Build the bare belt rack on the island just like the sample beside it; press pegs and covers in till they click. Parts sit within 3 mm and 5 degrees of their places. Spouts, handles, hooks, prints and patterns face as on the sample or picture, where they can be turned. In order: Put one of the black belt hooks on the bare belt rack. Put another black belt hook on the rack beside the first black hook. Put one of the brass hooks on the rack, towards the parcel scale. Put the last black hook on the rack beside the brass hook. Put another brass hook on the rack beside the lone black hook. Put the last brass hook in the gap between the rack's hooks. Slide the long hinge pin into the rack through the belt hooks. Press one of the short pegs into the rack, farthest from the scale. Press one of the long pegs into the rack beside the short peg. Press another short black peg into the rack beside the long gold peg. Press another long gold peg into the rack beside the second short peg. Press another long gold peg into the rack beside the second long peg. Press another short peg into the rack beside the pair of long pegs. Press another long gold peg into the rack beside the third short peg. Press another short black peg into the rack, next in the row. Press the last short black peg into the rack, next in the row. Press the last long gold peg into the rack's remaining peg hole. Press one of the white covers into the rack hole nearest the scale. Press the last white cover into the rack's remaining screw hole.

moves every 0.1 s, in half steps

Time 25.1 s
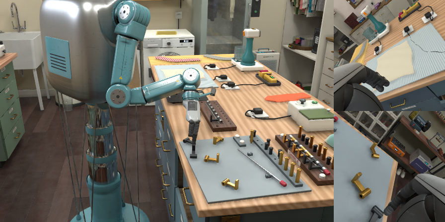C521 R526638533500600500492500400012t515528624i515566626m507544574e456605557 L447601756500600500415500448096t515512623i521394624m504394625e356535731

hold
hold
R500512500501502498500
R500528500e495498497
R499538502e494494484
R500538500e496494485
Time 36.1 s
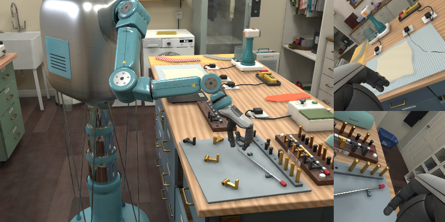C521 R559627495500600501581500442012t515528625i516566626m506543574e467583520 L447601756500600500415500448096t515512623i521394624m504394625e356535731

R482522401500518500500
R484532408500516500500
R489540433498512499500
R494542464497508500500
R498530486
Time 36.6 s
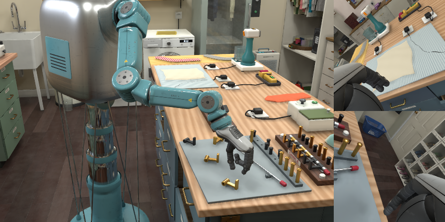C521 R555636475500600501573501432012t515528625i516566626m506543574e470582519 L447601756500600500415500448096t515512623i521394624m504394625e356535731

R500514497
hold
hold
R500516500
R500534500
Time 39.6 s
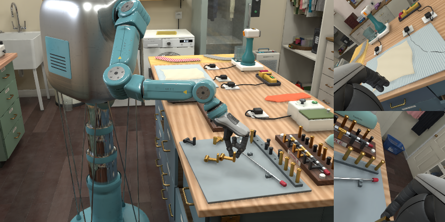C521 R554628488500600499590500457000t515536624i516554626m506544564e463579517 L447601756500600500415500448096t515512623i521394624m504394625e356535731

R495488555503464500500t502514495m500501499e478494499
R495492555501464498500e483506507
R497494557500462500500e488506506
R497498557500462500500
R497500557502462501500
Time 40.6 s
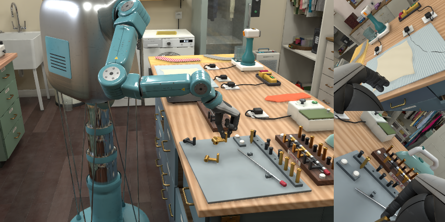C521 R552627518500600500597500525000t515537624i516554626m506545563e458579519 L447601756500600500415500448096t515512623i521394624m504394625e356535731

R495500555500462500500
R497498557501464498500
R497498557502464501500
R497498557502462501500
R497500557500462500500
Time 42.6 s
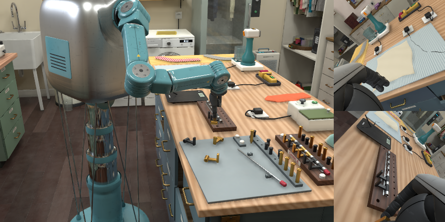C521 R549626564500600500527500596000t515537624i516554626m506545563e479577516 L447601756500600500415500448096t515512623i521394624m504394625e356535731

R499500522500484500500
R497500547500470500500
R497500557500464500500t503513496i502487495
R496500558500462500500
R495498555500462500500
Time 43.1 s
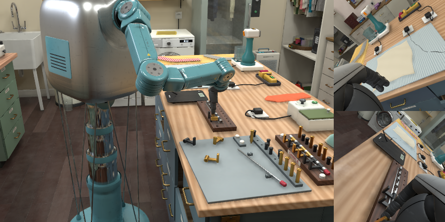C521 R548627576500600500499500600000t515536624i516554626m506545563e488576517 L447601756500600500415500448096t515512623i521394624m504394625e356535731

R495498555500462500500
R497500557500462500500
R497500557500462500500
R497498557500464500500
R497498557500464500500
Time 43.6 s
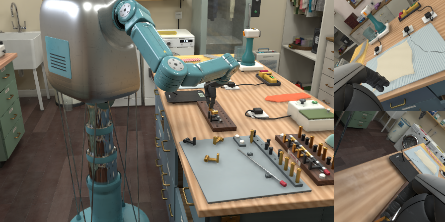C521 R547626590500600500468500595000t516536624i516554626m506545563e504574523 L447601756500600500415500448096t515512623i521394624m504394625e356535731

R497500557500462500500
R495500555502462501500
R497498557503464500500
R497498557501464498500
R497498557500462500500
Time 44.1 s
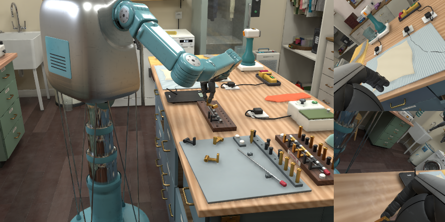C521 R546626606501600500434500575000t516536624i516554626m506545563e519574535 L447601756500600500415500448096t515512623i521394624m504394625e356535731

R496498558500462500500
R496500558500464500500
R497500557500464500500
R497498557500464500500
R497498557501462498500
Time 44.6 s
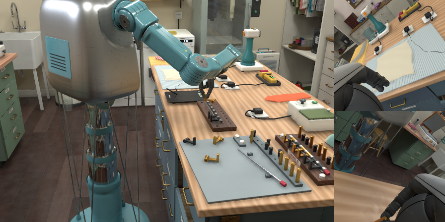C521 R545626620500600500414500552000t516536624i516554626m506545563e527579554 L447601756500600500415500448096t515512623i521394624m504394625e356535731

R495500555501462498500
R494502557500464500500
R496504558500464500500e518496579
R497506557500464500500e520486575
R496508554500464500500e517480573
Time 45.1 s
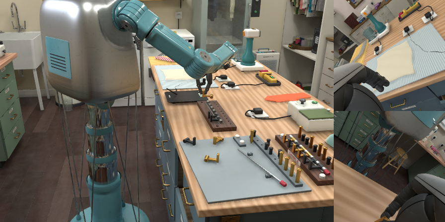C521 R544628637500600500401500516000t516536625i516554626m506545563e532579575 L447601756500600500415500448096t515512623i521394624m504394625e356535731

R496512551500466500500e511480574
R496520551501466498500e502486577
R497530549501468498500e493492579
R497536535500478500500
R499538519498488499500t501514495
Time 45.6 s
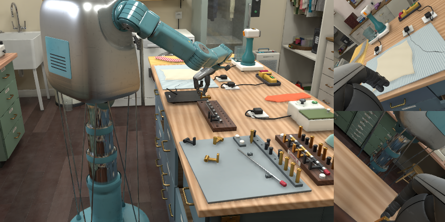C521 R543635648500600500401500489000t516536624i516554626m506545563e532576595 L447601756500600500415500448096t515512623i521394624m504394625e356535731

R500526507500494497500
R499510502501498498500
R500500500
hold
hold
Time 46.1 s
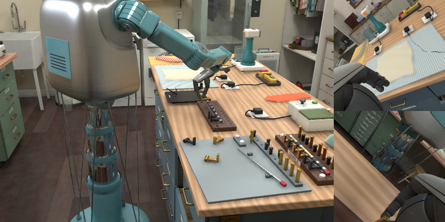C521 R543637649501600500401501488000t515537624i516554626m506545563e531576598 L447601756500600500415500448096t515512623i521394624m504394625e356535731

R502506501500506500500
R503510502500510500500
R502510501
R500506500
R500506500
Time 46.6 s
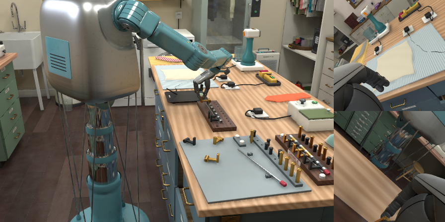C521 R544639649500600500400500492000t515537624i516554626m506545563e531577598 L447601756500600500415500448096t515512623i521394624m504394625e356535731

R500508500
R500514500
R500516500
R500514500
R500512500
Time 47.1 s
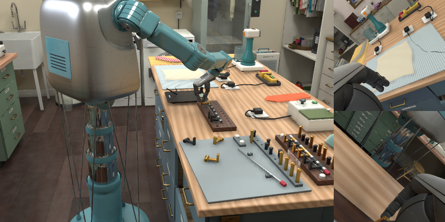C521 R544643649500600500400500492000t515537624i516554626m506545563e530577599 L447601756500600500415500448096t515512623i521394624m504394625e356535731

hold
R500502500
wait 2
R500500500t501507498i501494498
Rt499500500i500499500
Rt500499500i500501500
Rt500498500i500501500
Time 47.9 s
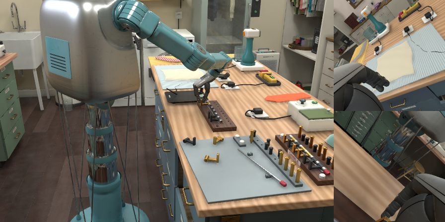C521 R544643649500600500400501492000t515535625i516555626m506545563e529577600 L447601756500600500415500448096t515512623i521394624m504394625e356535731

Ri500502500
Rt501498500i500503500
Rt500493500i499509499m500498503
Rt500494500i499508499m500498504
Rt500497500i499505500m500499507
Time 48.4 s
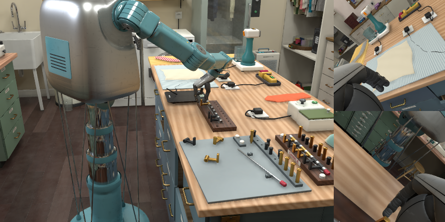C521 R544643649501600500400501492009t515529625i516563625m507543566e529577600 L447601756500600500415500448096t515512623i521394624m504394625e356535731

hold
R500490500
R500470500m500500502
R500446500m500500502
R500428500m500500502
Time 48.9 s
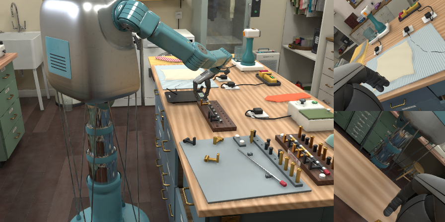C521 R544639649501600500400501492010t515529625i515565626m507543571e531576597 L447601756500600500415500448096t515512623i521394624m504394625e356535731

R500426500m500500502e523474477
R500438500e525468481
R500460500m500501502e517476490
R500484500e507488497
hold
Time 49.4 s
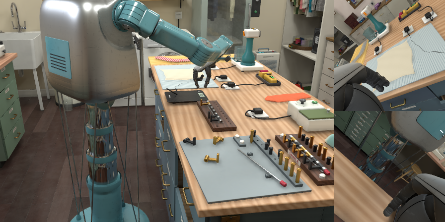C521 R544624649501600500400501492010t515529625i515564626m507544574e536571593 L447601756500600500415500448096t515512623i521394624m504394625e356535731

hold
hold
B497497500
B489488500
B479476501
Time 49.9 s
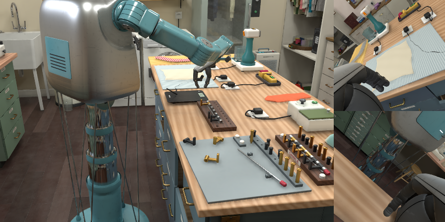C521 R544624648501600500400501492010t515529625i515564626m507544575e536571590 L447601755500600500415500448096t515512623i521394624m504394625e356535729

R501498491 B471466501
B467462501
B469465501
B476472501
B485483501
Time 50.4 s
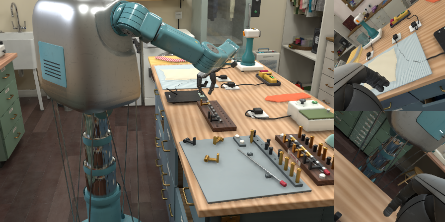C521 R546624623500600501400501492010t515529625i515564626m507544575e538571566 L448600730500600501415500448096t515512623i521394624m504394625e358535704

hold
hold
hold
hold
hold
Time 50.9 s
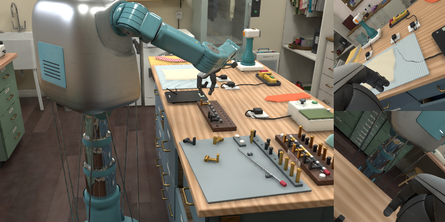C521 R546624621501600500400501492010t515529625i515564626m507544575e538571565 L448601728500600500415500448096t515512623i521394624m504394625e358535702

hold
hold
hold
hold
hold
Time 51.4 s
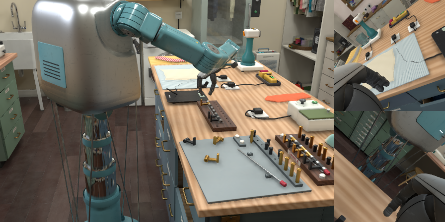C521 R546624621501600500400501492010t515529625i515564626m507544575e538571565 L448601727500600500415500448096t515512623i521394624m504394625e358535702

R495502482500506500500t500498500i500502500
R490502459500514500500
R483504427500524500500t500499500
R477504408500532500500
R473506396499534502500
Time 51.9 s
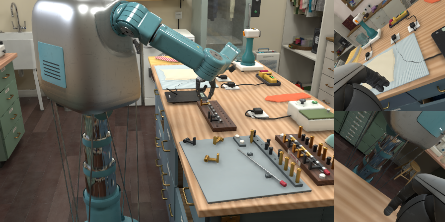C521 R543625607501600500400501508013t515527625i515566626m507544575e539573545 L448601727500600500415500448096t515512623i521394624m504394625e358535702

R472506394500534503500
R473506396502536501500
R473506396500536500500
R472508394499534502500
R473510396500534503500
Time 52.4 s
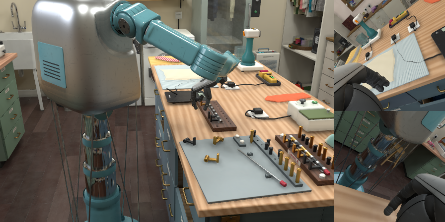C521 R536626581501600500407501537013t515527625i515566626m507544575e533559510 L448601727500600500415500448096t515512623i521394624m504394625e358535702

R474512398500534503500
R474516401500532503500
R477526408500532500500e501382496 Le500502500
R484534415498530499500e497430500
R489538439498520499500e495484497
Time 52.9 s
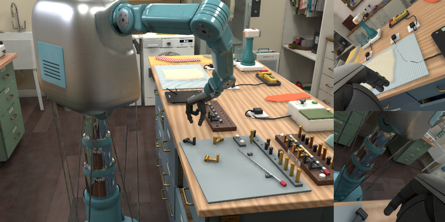C521 R529632553500600500424500565013t515527625i515566626m507544575e532527501 L448601727500600500415500448096t515512623i521394624m504394625e358535702

R493540465500510500500e498514496
R498524489
R500508497
hold
hold
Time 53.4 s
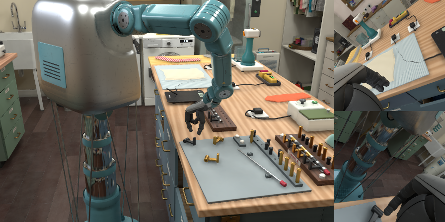C521 R528637549500600500427500568013t515527625i515566626m507544575e532529501 L448601727500600500415500448096t515512623i521394624m504394625e358535702

R499516502
R499534502500502500500
R500542500
R500538500
R500524500
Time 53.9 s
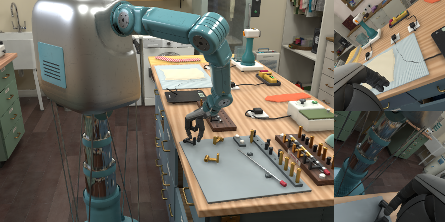C521 R527646549500600500428500569013t515527625i515566626m507544575e531538500 L448601727500600500415500448096t515512623i521394624m504394625e358535702

hold
hold
Rt500504500i500495500
Rt500506500i500493500
Rt500506500i500493500
Rt500505500i501492500
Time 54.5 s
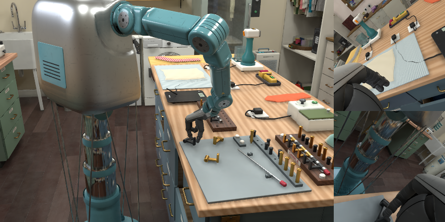C521 R528646549500600500428500569005t515532625i515560626m507544575e531539500 L448601727500600500415500448096t515512623i521394624m504394625e358535702

Rt500505500i501492500
Rt500505500i501492499
Rt500501500i501496499
Rt501506498i502492497m500500499
Rt501512496i502488496m500500497
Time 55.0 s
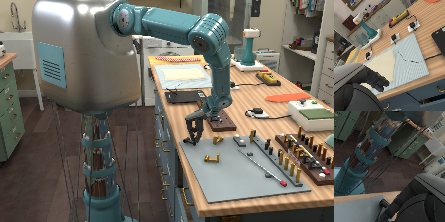C521 R528646549500600500428500569000t515534625i516553626m507544575e531539500 L448601727500600500415500448096t515512623i521394624m504394625e358535702

Rt502517494i502488495
Ri501490496m500500497
Rt502516495m500500497
Rm500500497
Rm500500497
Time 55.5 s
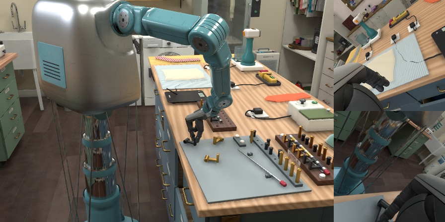C521 R528646549500600500428500569000t515534625i517551625m507544569e531539500 L448601727500600500415500448096t515512623i521394624m504394625e358535702

hold
Ri502491496m500500497
hold
Rt503516494m500500497
R500490500
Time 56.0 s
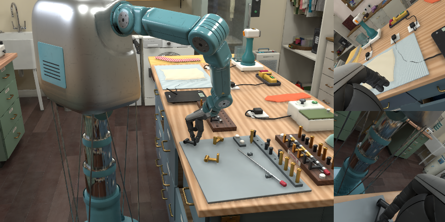C521 R528646549500600500428500569000t515534625i517551625m507544565e531539500 L448601727500600500415500448096t515512623i521394624m504394625e358535702

R499470502i501491496m500501497e494478491 Le500502500
R503450510500508500500
R506428526500518500500
R505430538500528500500
R508450545500532500500
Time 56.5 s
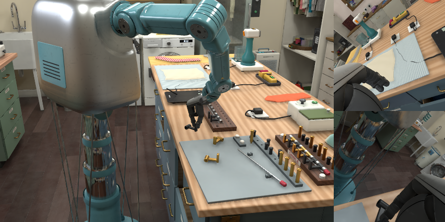C521 R529632554501600500439501579000t515534624i517551625m507545563e529528498 L448601727500600500415500448096t515512623i521394624m504394625e358536702

R511466550500534500500
R513478551500536500500
R512486552502538501500
R509490553502538501500
R510494551500536500500
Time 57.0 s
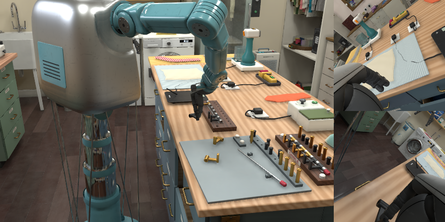C521 R532627568500600499468501595000t515534624i517551625m507545563e530527498 L448601727500600500415500448096t515512623i521394624m504394625e358536702

R508498547500534500500t504516495i501492496
R508500545500532500500
R507500542500532500500
R507498542500530500500
R509500543500532500500
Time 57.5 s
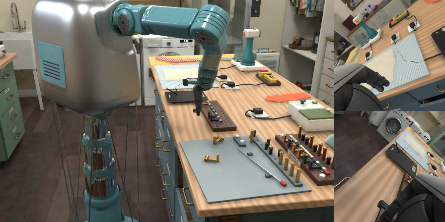C521 R534627580500600499496501600000t516533625i517551625m507545563e532533501 L448601727500600500415500448096t515512623i521394624m504394625e358536702

R511500547500536500500
R512500552501538498500
R514500554501540498500
R514500554501540498500
R514498554500540500500e495582521
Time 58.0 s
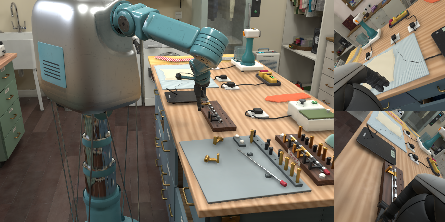C521 R537627594500600499531501595000t516533625i517551625m507545563e532548503 L448601727500600500415500448096t515512623i521394624m504394625e358536702

R511498554500538500500e492588529
R510502551500538500500
R512500552501538498500
R511500554501538498500
R511500554501538498500
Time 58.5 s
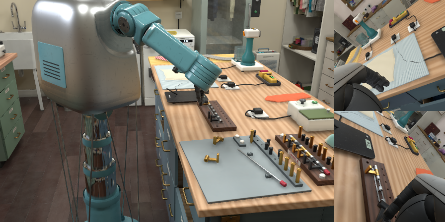C521 R540627608500600500563500578000t516533625i517551625m507545563e530571514 L448601727500600500415500448096t515512623i521394624m504394625e358536702

R509500553498538499500
R509502553498538499500
R509502553500538500500
R510504551500538500500
R510504551498538499500
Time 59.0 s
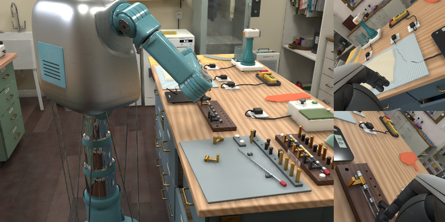C521 R543627622499600499586501551000t516533625i517551625m507545563e526587535 L448601727500600500415500448096t515512623i521394624m504394625e358536702

R510508551500538497500
R510510551501536498500
R510514549500536500500
R510522549500534500500e481510575
R509532543501530498500
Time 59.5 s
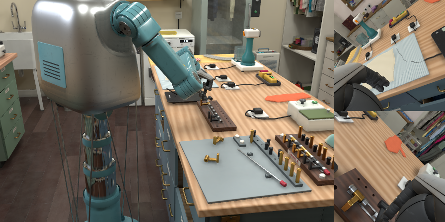C521 R545632636499600499598501520000t516533625i517551625m507545563e520593556 L448601727500600500415500448096t515512623i521394624m504394625e358536702

R506540529501520498500
R502538514500512500500
R501520506
R499506502t503517495i501493497
hold
hold
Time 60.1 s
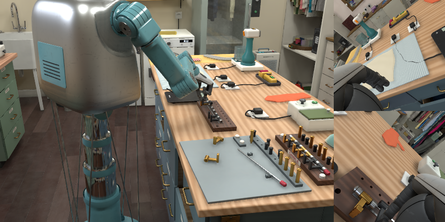C521 R546638639499600500599501512000t516534625i517551625m507545563e517595563 L448601727500600500415500448096t515512623i521394624m504394625e358536702

R501502498500504500500
R501506498500508500500
R500510500
R500512500
R500516500
